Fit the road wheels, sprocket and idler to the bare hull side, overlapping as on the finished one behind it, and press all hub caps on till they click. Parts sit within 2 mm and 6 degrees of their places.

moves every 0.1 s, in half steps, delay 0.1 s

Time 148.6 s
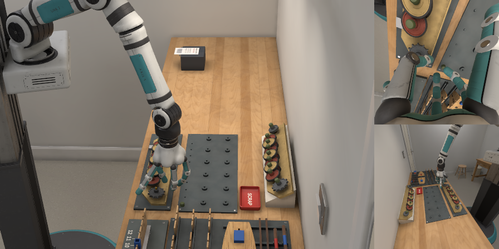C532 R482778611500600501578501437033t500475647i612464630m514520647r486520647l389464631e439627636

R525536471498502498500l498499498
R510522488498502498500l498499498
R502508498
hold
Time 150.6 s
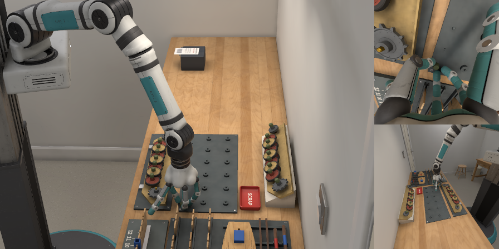C532 R489791604500600500576500435018t500483647i612464629m511514646r490514647l391465633e443642632

Rt500501500m497496500r500499500
Rt500499500m497496500
Rt500504498m499498499r502497498
Rt500508496i497501503m498497497r504495497l498499498
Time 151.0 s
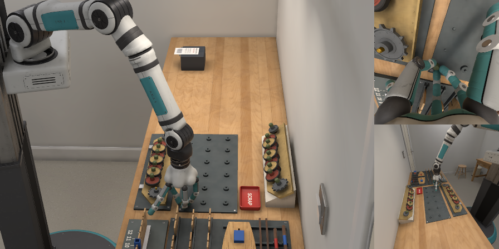C532 R489791604500600500576500435012t500485647i612464629m508511647r491512647l391465633e443642632

Rt500512494i494502505m496495495r506492495l501500501
R498498500t500510495l504501503
R498484502t500508496i494502505m497495497r504493496l505502504
R498466502t500506497i494502505m497496498r503494497l505502504
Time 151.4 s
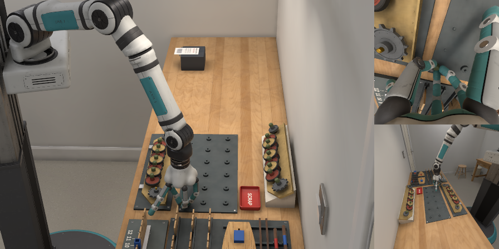C532 R488791604500600500576500435010t500488646i608465634m508511646r492512647l393465635e443642632

R488440506i494502505m498497498r503495497l506502504
R476424511t500505498i494502504r502495498l504501502
R454438521m498498499l501500501
R437464529t500505498i499500501l502500501
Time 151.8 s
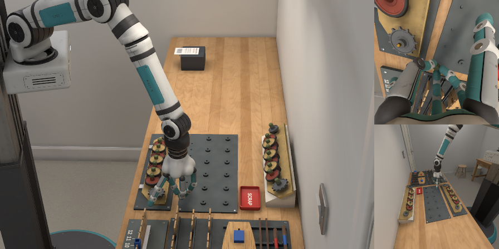C532 R486780605500600500576500435011t500487647i601467639m508511646r492512647l400468640e440631633

R429484534i498500501r502496498l501500501
R431494532i499500500l497499497
R445508525t500504498i502499498l493498495
R464516515i502500499
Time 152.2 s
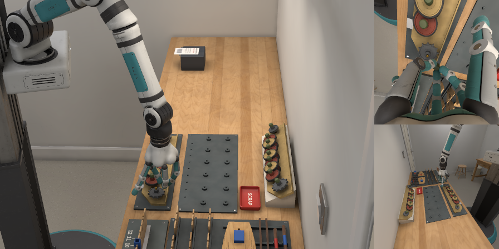C532 R472776611500600500576500435011t500487647i598468641m508511647r492512647l403468642e435621635

R482512508l493498495
hold
Ri500500499
R498498500i501499499m498498499
